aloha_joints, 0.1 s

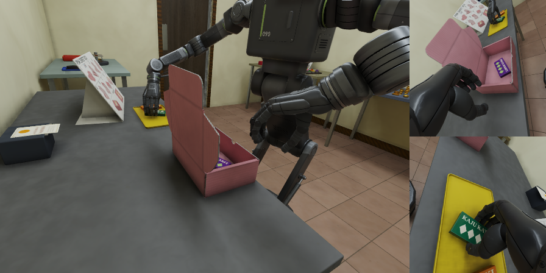R joints 8 64 -27 85 99 -50 -65, 381 -400 801, 0 0 -100, 58 81 0, 49, tips 15 13 124, 21 77 125, 5 77 125, -12 76 122, -27 90 109. L joints 61 69 -74 90 125 -55 -71, 441 300 953, 5 -17 -98, -29 94 -18, 39, tips 15 -20 125, 21 -74 126, 4 -74 125, -13 -74 122, -27 -77 110. Torso joints 371. Base. Camera 810 512 1143, -58 -70 -43, -78 62 5
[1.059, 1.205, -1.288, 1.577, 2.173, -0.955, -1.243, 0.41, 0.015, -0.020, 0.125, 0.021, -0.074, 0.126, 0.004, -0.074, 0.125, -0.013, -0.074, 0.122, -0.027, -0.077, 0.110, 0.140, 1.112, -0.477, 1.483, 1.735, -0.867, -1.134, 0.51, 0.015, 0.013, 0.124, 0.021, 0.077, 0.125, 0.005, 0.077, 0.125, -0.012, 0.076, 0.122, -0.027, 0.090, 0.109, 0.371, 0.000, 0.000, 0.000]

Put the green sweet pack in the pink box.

[1.059, 1.205, -1.288, 1.577, 2.173, -0.955, -1.243, 0.41, 0.015, -0.020, 0.125, 0.021, -0.074, 0.126, 0.004, -0.074, 0.125, -0.013, -0.074, 0.122, -0.028, -0.076, 0.109, 0.140, 1.113, -0.477, 1.483, 1.735, -0.866, -1.134, 0.34, 0.015, 0.026, 0.123, 0.021, 0.070, 0.124, 0.004, 0.075, 0.124, -0.012, 0.075, 0.122, -0.027, 0.091, 0.109, 0.371, 0.000, 0.000, 0.000]
